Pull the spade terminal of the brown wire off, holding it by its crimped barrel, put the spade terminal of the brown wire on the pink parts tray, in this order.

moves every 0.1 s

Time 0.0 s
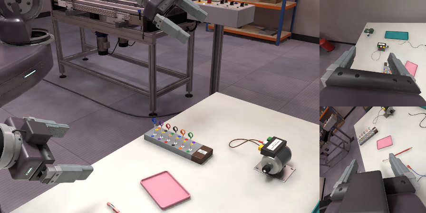C527 R462590381556551565555537425094e434492338 L526553462581550471451531419094e444465469

R499499500 L499499500500500500494
L502505498500500501500
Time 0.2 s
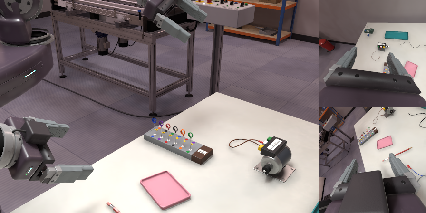C527 R462590381556551565555537425094e434492338 L526553462581550471451531419088e444465469

L508514495499501502488
L515524491498502504500
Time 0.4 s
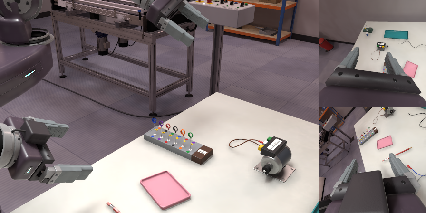C527 R462590381556551565555537425094e434492338 L528557461580552469450529419076e447467470

L521534488497503506487
L525540485497503507500
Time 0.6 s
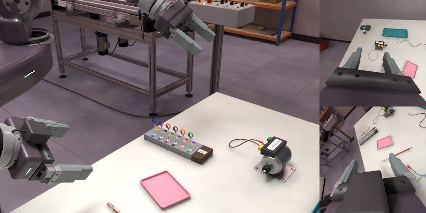C527 R462590381556551565555537425094e434492338 L534565458576555466446525419063e455471470

L527543484497503508487
L527544483497503508500
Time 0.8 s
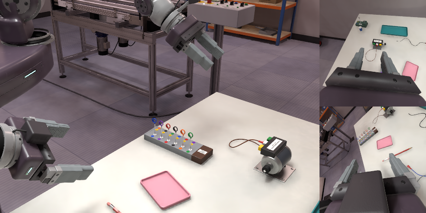C527 R462590381556551565555537425094e434492338 L540575454572559463443520420050e464478470

L526544482497503508487
L525544481497503507500
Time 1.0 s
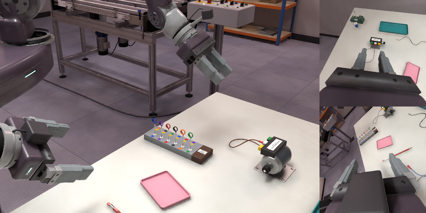C527 R462590381556551565555537425094e434492338 L546585450567562460440514421037e473485470

L525544481497503507493
L524543482497503507500
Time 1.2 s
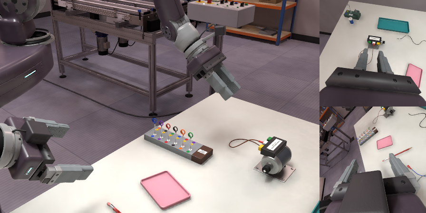C527 R462590381556551565555537425094e434492338 L551594446563565457437509423030e480494468

L522541481497503507500
L519536483498502506500
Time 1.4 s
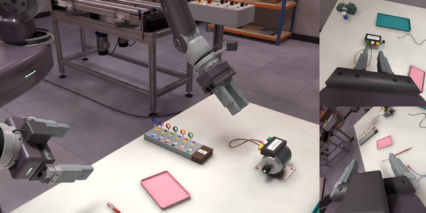C527 R462590381556551565555537425094e434492338 L556603442558567454435504424030e486503467

L516530486498501505500
L512522489499501503500
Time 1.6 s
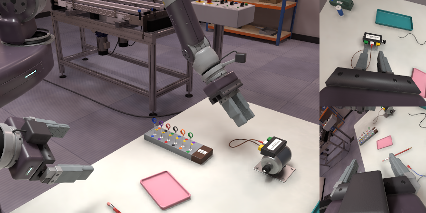C527 R462590381556551565555537425094e434492338 L559610439555569452434500425030e490510465

L508515492
L505508495
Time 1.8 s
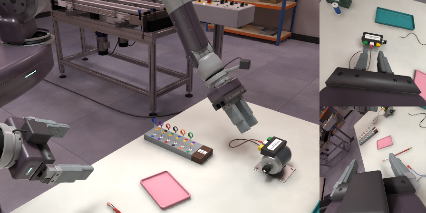C527 R462590381556551565555537425094e433492338 L561613438554569452434500425030e491514464

hold
L500499500
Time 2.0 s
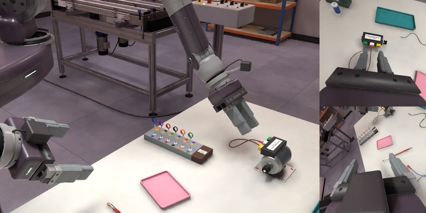C527 R462590381556551565555537425094e433492338 L562613437555569452434500425030e492515464

hold
L499499500
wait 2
L498498500
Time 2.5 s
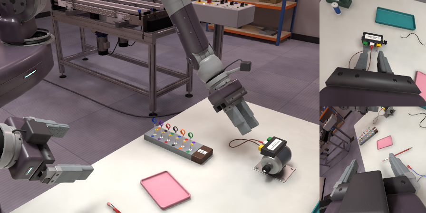C527 R462590381556551565555537425094e434492338 L562613437555569452434500425030e492515464

hold
hold
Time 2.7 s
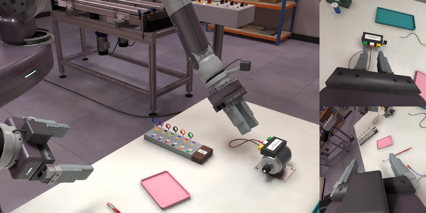C527 R462590381556551565555537425094e434492338 L561613437555569452434500425030e491515464

hold
L502506499
L505514498
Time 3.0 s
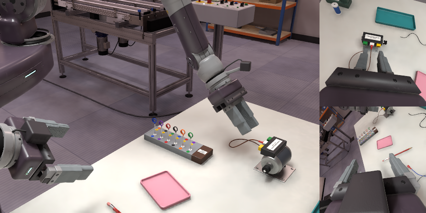C527 R462590381556551565555537425094e434492338 L562614437555569452434500425030e492516464

L507517496499499500500
L508515495
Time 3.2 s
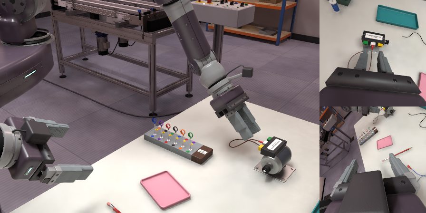C527 R462590381556551565555537425094e434492338 L564618437555569452434500425030e493520463

L507511495
L505507496
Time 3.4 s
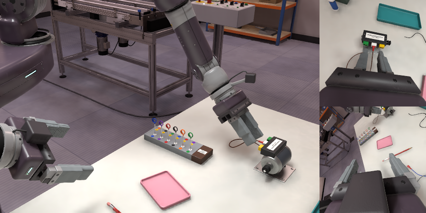C527 R462590381556551565555537425094e434492338 L565621435555569452435499424030e494524463

L502502497
hold
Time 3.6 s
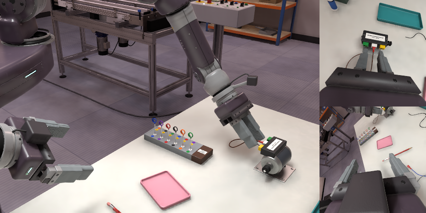C527 R462590381556551565555537425094e434492338 L566622435555568452435500424030e494525462

L499499500
L499499500500500500470
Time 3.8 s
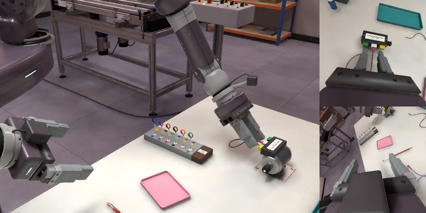C527 R462590381556551565555537425094e434492338 L566622435555568452435500424030e494525462

L499499500
hold
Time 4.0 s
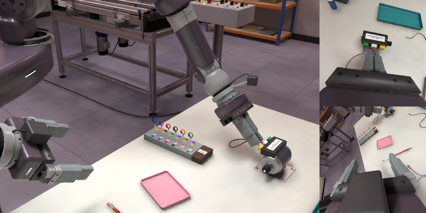C527 R462590381556551565555537425094e434492338 L566622435555568452435500424003e494525462

hold
hold
hold
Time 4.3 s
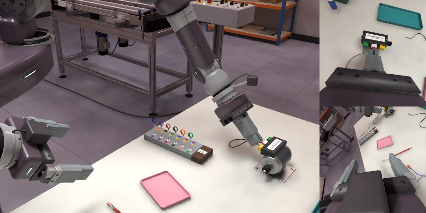C527 R462590381556551565555537425094e434492338 L566622435555568452435500424003e494525462

L495499503
L492499506
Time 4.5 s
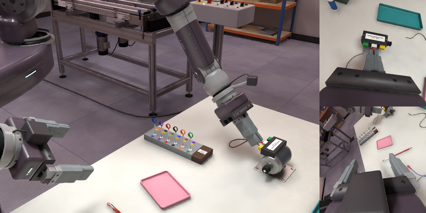C527 R462590381556551565555537425094e433492338 L566622435555568452435500424003e494525462

L489499508
L485498511
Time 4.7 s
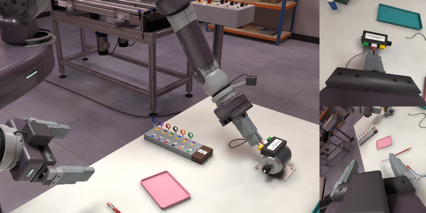C527 R463590380556551566555537425094e433492338 L566622435556568452435500424003e494525463

L482493514
L482484514
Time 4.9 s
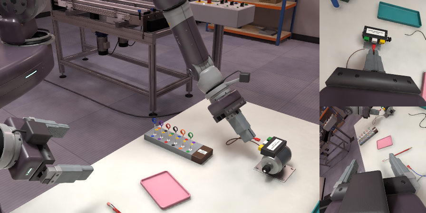C527 R462590381556551566555537425094e433492338 L562621438556568452435500424003e493522465

L489470509
L493461505
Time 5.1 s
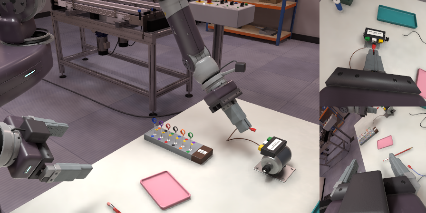C527 R462590381556551565555537425094e433492338 L559613441556568452435500424003e491516466

L496456502
L497457501
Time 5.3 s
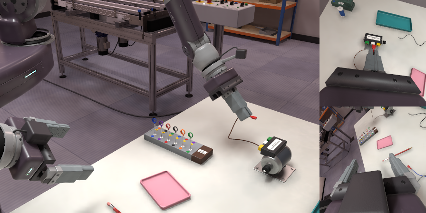C527 R462590381556551566555537425094e434492338 L559604441555568453435500424003e489508466

L498462501
L498471501
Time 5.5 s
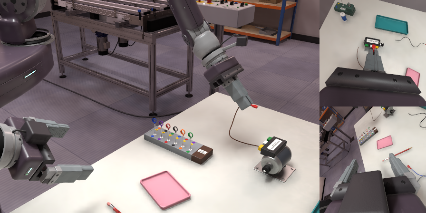C527 R462590381556551566555537425094e434492338 L559597441555568452435500424003e487502466

L499483500
hold
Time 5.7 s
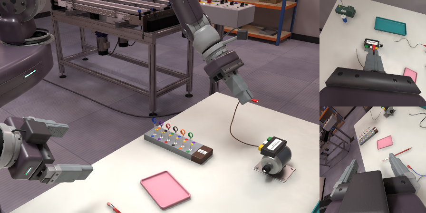C527 R462590381556551565555537425094e434492338 L558594441555568452435500424003e485499466

hold
hold
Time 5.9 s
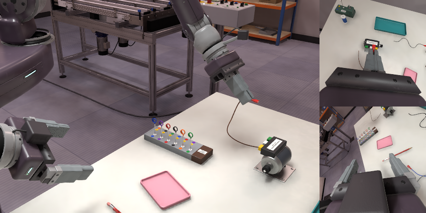C527 R462590381556551565555537425094e434492338 L559594441555569452435500424003e485499466

hold
hold
hold
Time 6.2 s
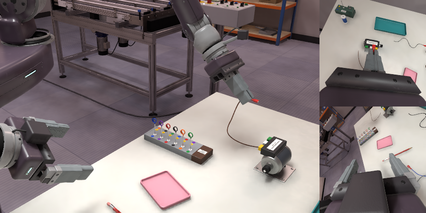C527 R462590381556551565555537425094e434492338 L559594441555568452435500424003e485499466

L498489500
L497478499
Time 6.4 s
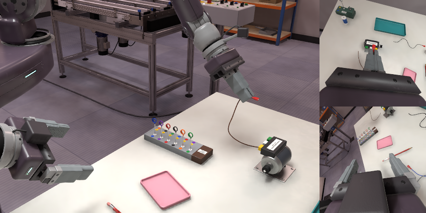C527 R462590381556551565555537425094e434492338 L559591441555568452435500424003e485497466

L492467496501501501500
L487460493501502501500
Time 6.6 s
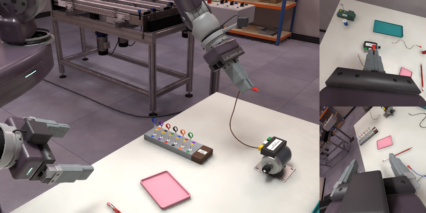C527 R462590381556551565555537425094e434492338 L557584440555569453434500425003e482492466

L481456490501503502500
L475457486502503502500
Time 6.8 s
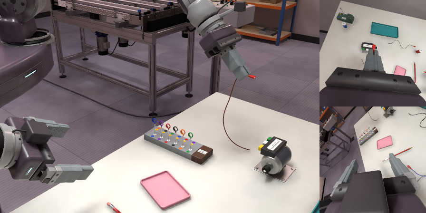C527 R462590381556551566555537425094e434492338 L553575438553570452433500426003e477484464

L467463481502504502500
L461471478501504502500
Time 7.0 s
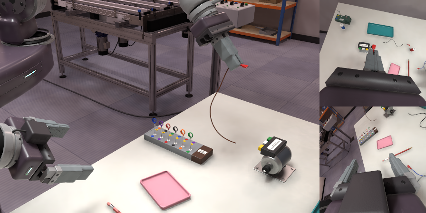C527 R462590381556551566555537425094e434492338 L548569435552571452432501427003e470477462

L456482475501504502500
L453493474502504502500
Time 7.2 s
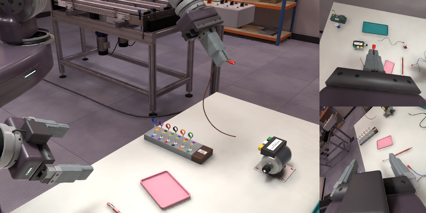C527 R462590381556551566555537425094e434492338 L536564429550572452430501429003e463471460

L453506475502504503500
L455516475501504503500
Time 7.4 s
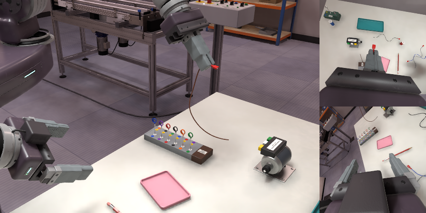C527 R462590381556551566555537425094e434492338 L527566423547574452428501430003e458469457

L458526477501504502500e496504487
L462533480502503502500
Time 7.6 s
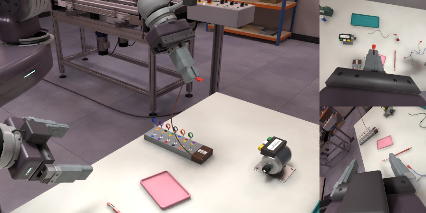C527 R462590381556551565555537425094e434492338 L519572419545575451426500432003e457469455

L467540483502503502500
L471543486501503502500
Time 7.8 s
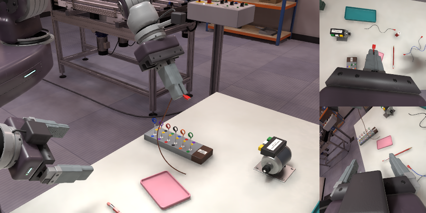C527 R462590381556551565555537425094e434492338 L512581415543576452425500434003e458473451

L475546489501503502500
L479547491502503502500
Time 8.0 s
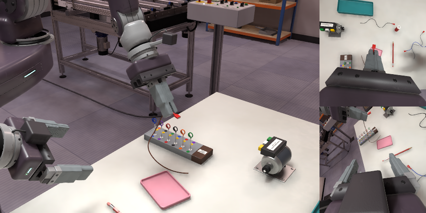C527 R462590381556551565555537425094e434492338 L508591413541577451424500435003e461479448

L483547493502503501500
L487546495501503501500
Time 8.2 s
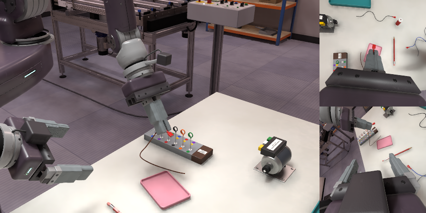C527 R462590381556551565555537425094e434492338 L505602411539578452422500437003e465487445

L490541496501503501500
L493534498
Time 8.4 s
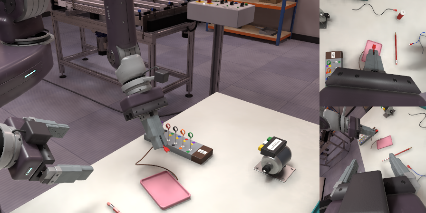C527 R462590381556551565555537425094e434492338 L503608410538579451421500438003e469495443

L495526499
L497518500
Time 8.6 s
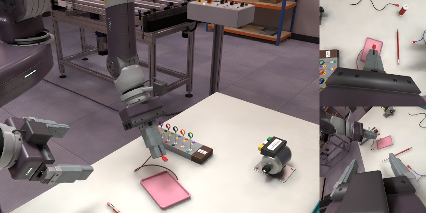C527 R462590381556551565555537425094e434492338 L502616410538579452421500439003e471500442

L498509500
hold
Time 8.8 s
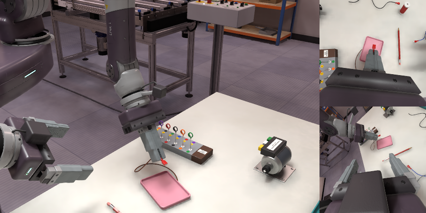C527 R462590381556551565555537425094e434492338 L502617410538579452421500439003e472503441

L499500500
hold
L500500500
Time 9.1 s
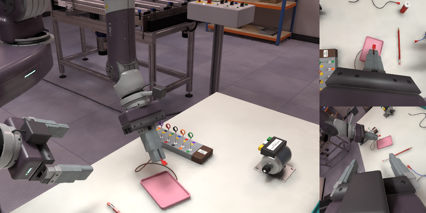C527 R462590381556551565555537425094e434492338 L502617410538579452421500439003e472503441

L502502498503500502500
L504505495506500505500
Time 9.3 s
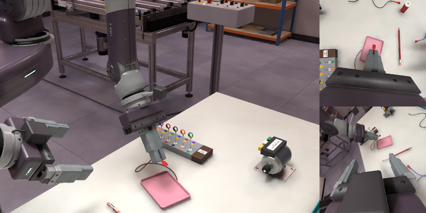C527 R462590381556551565555537425094e434492338 L503618409537580453421500439003e472503440

L505510492509500507500
L506513491511500508500
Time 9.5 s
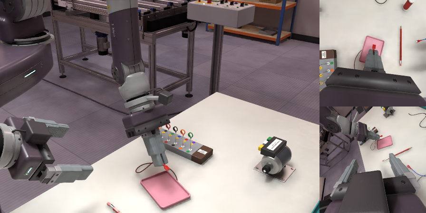C527 R462590381556551565555537425094e434492338 L504620407533584458421500439003e473503437

L505516494512500509500
L503516496511500508500
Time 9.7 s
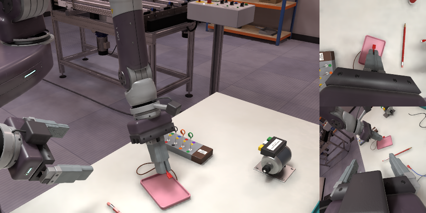C527 R462590381556551565555537425094e434492338 L505624406527590465421500439003e474505434

L501514498509500506500
L500512500507500505500
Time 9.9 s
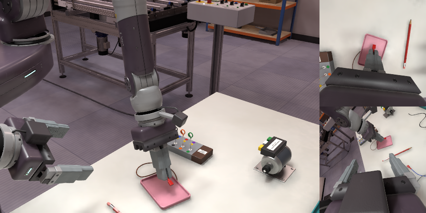C527 R462590381556551565555537425094e434492338 L506627405522593472421500439003e475507431

L500510501504500503500
L499508502502500501500
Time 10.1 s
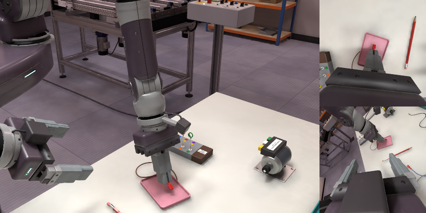C527 R462590381556551565555537425094e434492338 L506630405519595475421500439003e477508429

L499507501
L499506501500500500500
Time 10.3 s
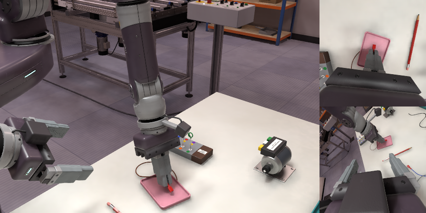C527 R462590381556551565555537425094e434492338 L506631405519595476421500439003e477510429

hold
L499501501
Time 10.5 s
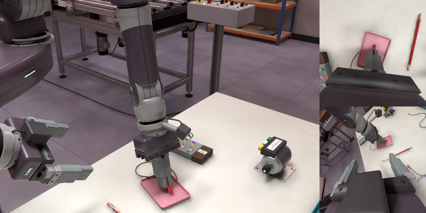C527 R462590381556551565555537425094e434492338 L506632405519595475421500439003e477511429

hold
hold
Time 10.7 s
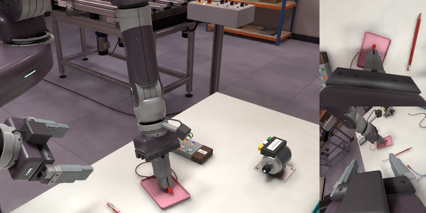C527 R462590381556551565555537425094e434492338 L506633405519595475421500439003e477511429

L499499500
hold
L499499501500500500518
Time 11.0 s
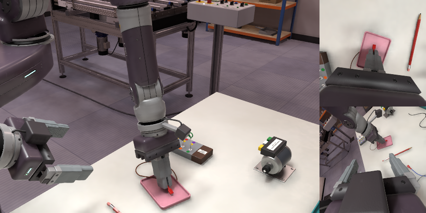C527 R462590381556551565555537425094e434492338 L506633405519595475421500439003e477511429

hold
hold
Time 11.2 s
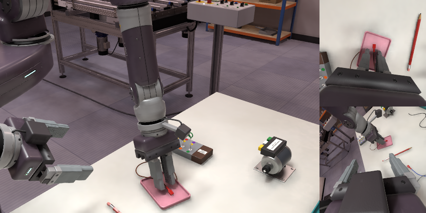C527 R462590381556551565555537425094e434492338 L506633405519595475421500439021e477511429

hold
L499494501
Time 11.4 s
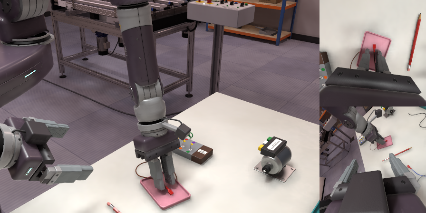C527 R462590381556551565555537425094e434492338 L506632405519595475421500439021e477511429

L499485501
L498475502497500498518
